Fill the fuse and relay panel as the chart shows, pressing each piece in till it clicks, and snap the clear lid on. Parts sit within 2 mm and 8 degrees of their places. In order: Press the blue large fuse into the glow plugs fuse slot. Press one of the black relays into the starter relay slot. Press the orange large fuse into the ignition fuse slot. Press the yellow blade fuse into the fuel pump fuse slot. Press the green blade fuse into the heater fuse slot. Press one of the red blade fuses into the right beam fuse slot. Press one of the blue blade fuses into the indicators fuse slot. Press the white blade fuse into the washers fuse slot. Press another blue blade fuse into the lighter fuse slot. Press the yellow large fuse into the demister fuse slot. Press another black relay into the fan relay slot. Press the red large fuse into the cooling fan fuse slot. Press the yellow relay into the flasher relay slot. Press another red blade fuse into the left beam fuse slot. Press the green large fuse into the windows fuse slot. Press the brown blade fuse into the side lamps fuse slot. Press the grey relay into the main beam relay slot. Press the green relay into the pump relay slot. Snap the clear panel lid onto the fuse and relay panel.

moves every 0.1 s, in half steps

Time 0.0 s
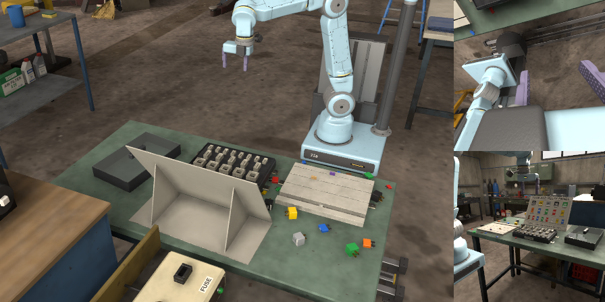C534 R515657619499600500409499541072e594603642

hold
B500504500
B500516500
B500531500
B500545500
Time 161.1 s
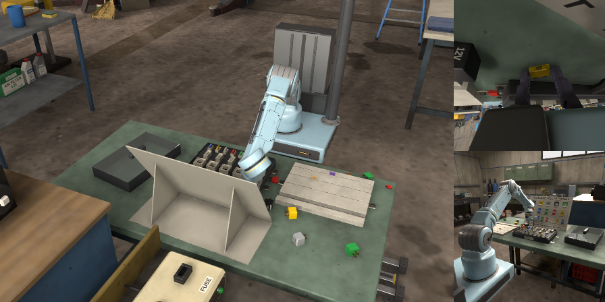C534 R517736531495594534401500486029e546651581

hold
hold
hold
hold
hold
R500488500
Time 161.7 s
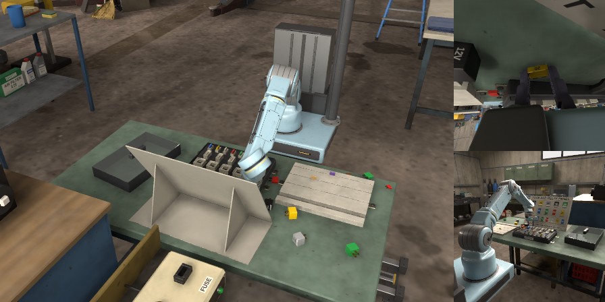C534 R517736531495594534401500486028e546651581

R502474500
R510462501500494500500
R522454503502486500500
R544448506502480500500
R561448509502478500500
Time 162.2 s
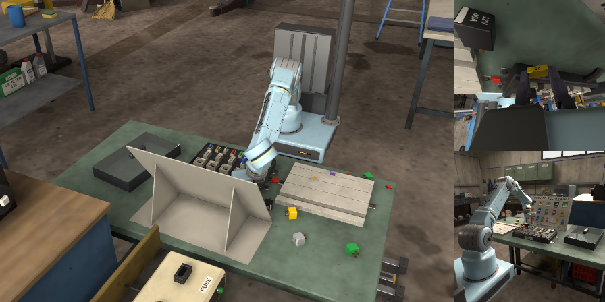C534 R522725531492594534403500477028e550645585

R579464512500478500500
R587486515500478500500
R591502516502480500500
R589512515502480500500
R583520512500478500500
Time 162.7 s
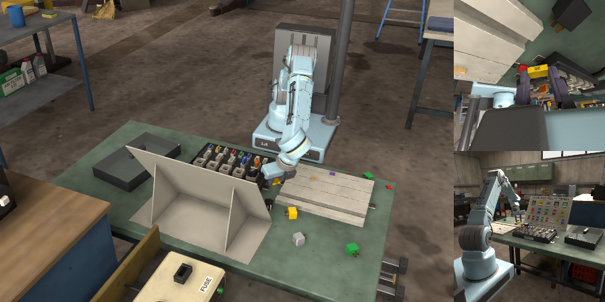C534 R545722535485593532409500458028e563636590

R575524513500478498500
R557528509502478498500
R536528505500482500500
R518524505500488500500
R506520501
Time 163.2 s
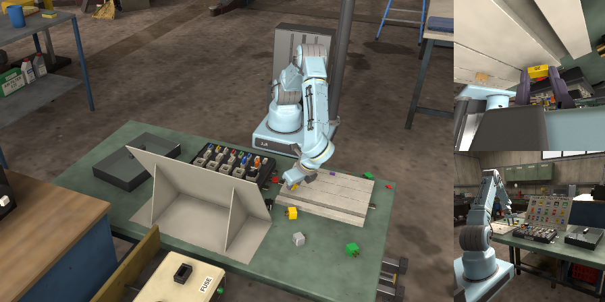C534 R558729537480593529418500443028e570636590

R500518500500500500500
R500512500500500500510
R500504500500500500508
hold
hold
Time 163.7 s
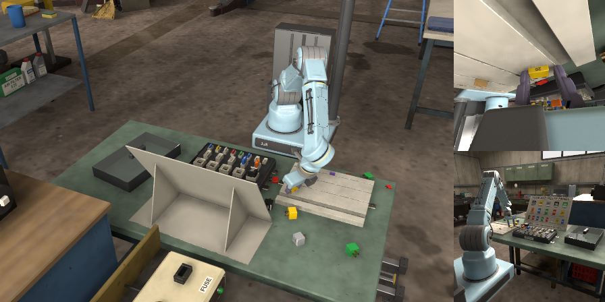C534 R558731537480593530418500442036e570638589

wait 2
R502496502
R502492502
R502490500507500505500
R502490498515500510500
R505492497520500515500
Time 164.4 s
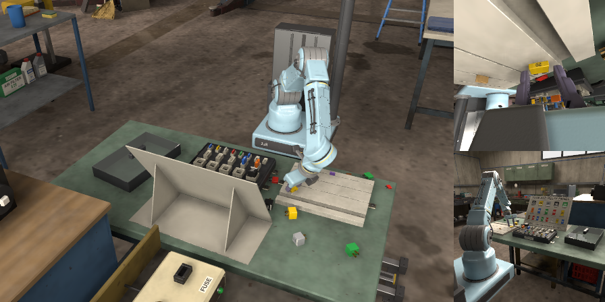C534 R559729537476591534418500442036e571639588

R505492497524498518500
R507492493528498518500
R509492491527500520500
R509492493525500520500
R509492495528498518500
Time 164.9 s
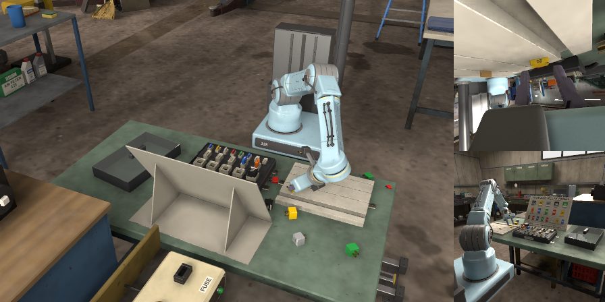C534 R561727536462575554418500442036e579651581

R505492495528498518500
R505492495526500518500
R505494497518500515500
R502498498511500508500
R500500500506500503500
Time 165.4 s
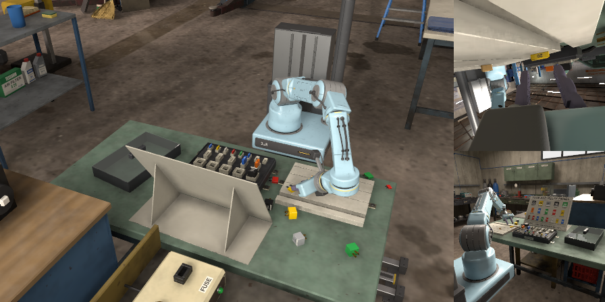C534 R562725535452558566419500442036e585663576

hold
hold
hold
R489508508
R480516515
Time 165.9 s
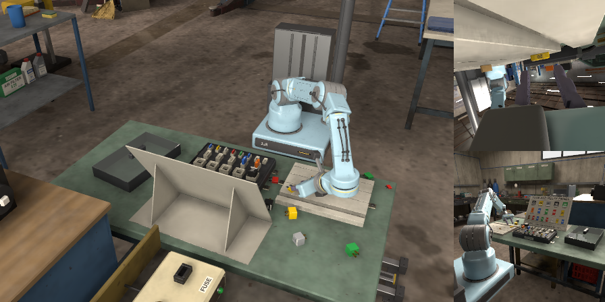C534 R561726535452557567419500442036e585664576

R482520513
R493522509
R497516504
hold
R500502500
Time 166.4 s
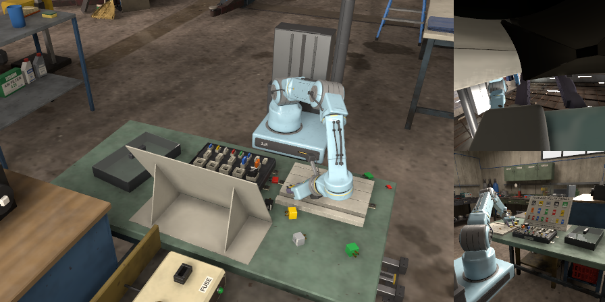C534 R559730537452557567419500442036e584663576

R500500500500500500464
R500500500
hold
hold
hold
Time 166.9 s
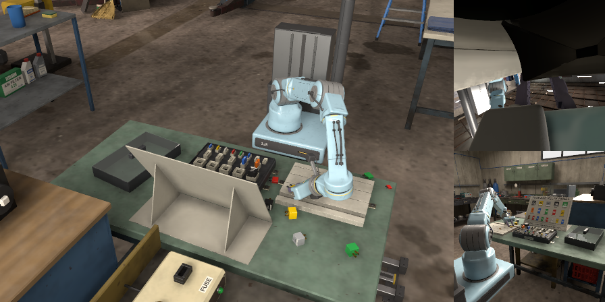C534 R559730537452557567419500442028e584663576

hold
hold
hold
R500488500
R498476502
R489466504491496493500
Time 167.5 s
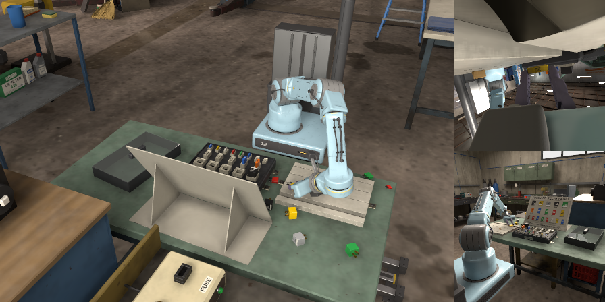C534 R558727538452558566419500441028e584662576

R482462510482492485500
R473456518475490480500
R468456522471490477500
R458454526471490477500
R449452531471488476500
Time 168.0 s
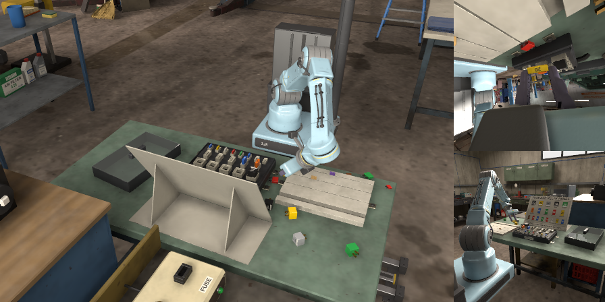C534 R549715543460580545425500434028e574638589

R442456536473488476500
R433460541475488476500
R427468544475490476500
R422474547478490474500
R420480549479490477500
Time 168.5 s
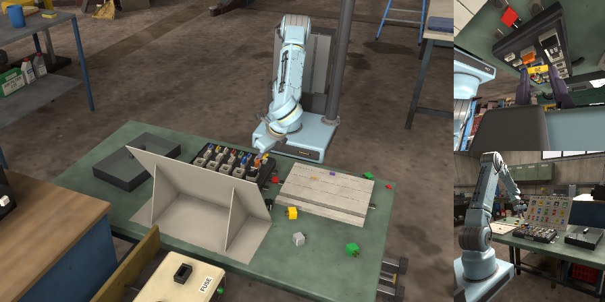C534 R530706555477595522433500426028e558618611

R420488549479490477500
R420496551481490477500
R418500550481492477500
R420504549481492475500
R420508551481490475500
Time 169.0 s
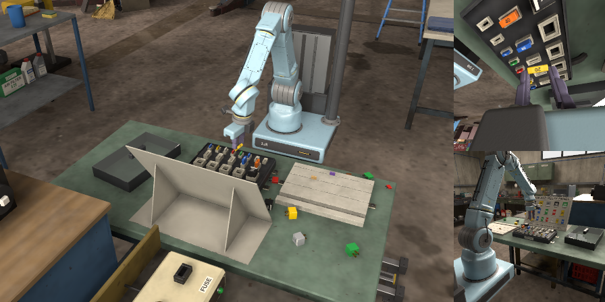C534 R508706569497600503440501420028e544611626

R420512549480490473500e445502532
R422516547480490471500
R429518542480488471500
R436520539480488469500
R447522532480488469500
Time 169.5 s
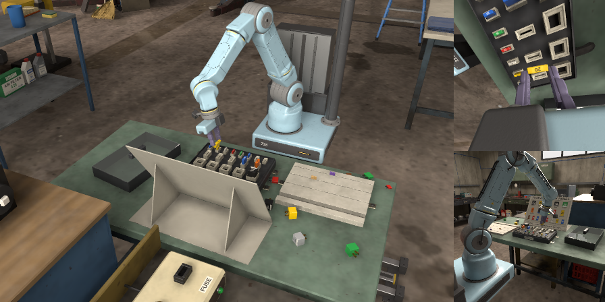C534 R489711580525596486449501414028e526614634

R453524527480488469500
R462524523483488467500
R471522520484490469500
R480518513489492476500
R489510506494494485500
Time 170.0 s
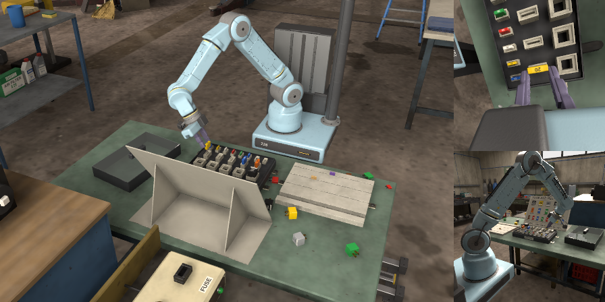C534 R481716586549584477457500410028e507623638

R496504501497498493500
hold
hold
hold
R500510500
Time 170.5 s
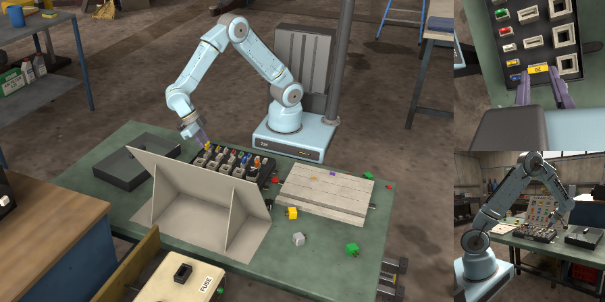C534 R480716586551583476457500409028e505625638

R500518502498500500500
R500518502
R500512500
R500514498
R500518500
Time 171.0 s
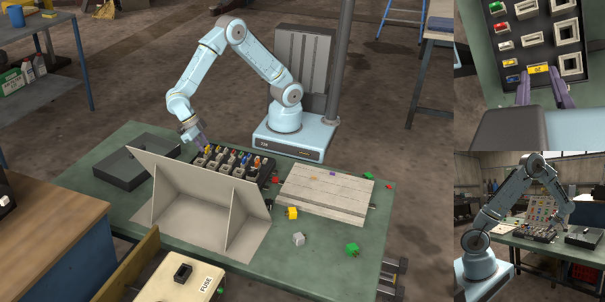C534 R480721586551582475458499409028e503626638

R502522500
R502526500
R502528498
R502526498
R502516498
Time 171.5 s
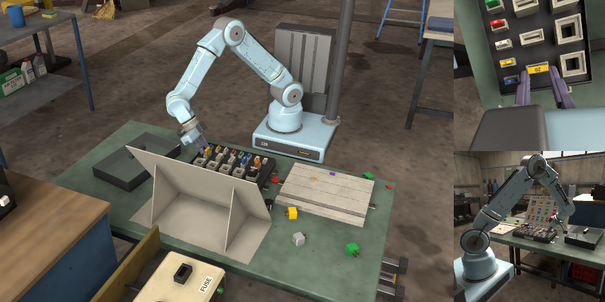C534 R480723586551582474457498410028e501628638

R502508500
R502506500
hold
hold
R502506500502498500510
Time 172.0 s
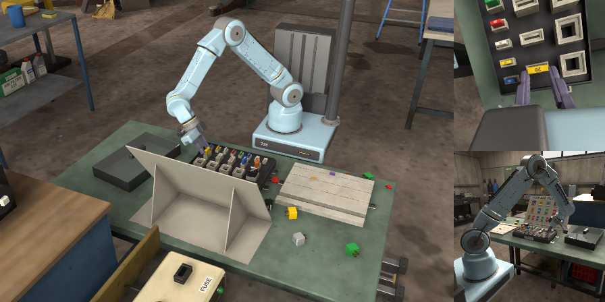C534 R480723586551582475457499410028e502628638

R502506500502498500508
R500504498502500500500
hold
R500498500
R502494502
R502482502
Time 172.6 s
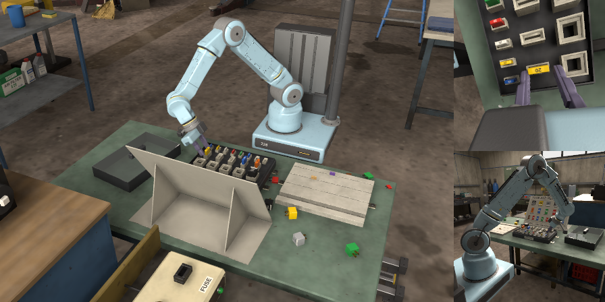C534 R481723586551583476458499409036e502627637

R500468502
R503464496501506504500
R510470487505516509500
R517478478508524513500
R520482475511530518500
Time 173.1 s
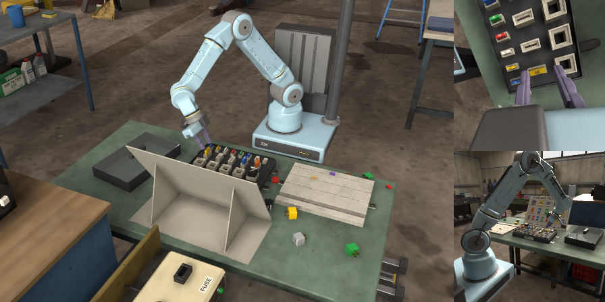C534 R483715584543586473448500414036e510621638

R525484469513532518500
R532484462513532518500
R537488453514532516500
R544488446516532517500
R550492439516532515500
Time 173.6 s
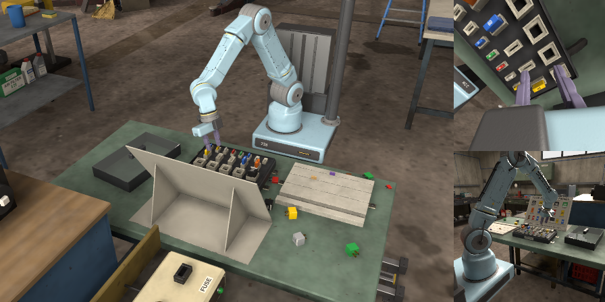C534 R492712572521595476425500434036e526615632

R555492429516532515500
R558494426518530513500
R562498424519530511500e560512438
R562500424517530509500e558518434
R562502422517528509500e552526433
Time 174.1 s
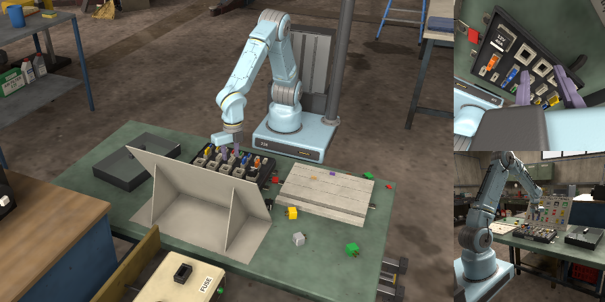C534 R508710552506599487409500458036e542617617

R562506422519530509500
R562512422519530507500
R560516426519530505500
R557522428519532505500
R552526433520532503500
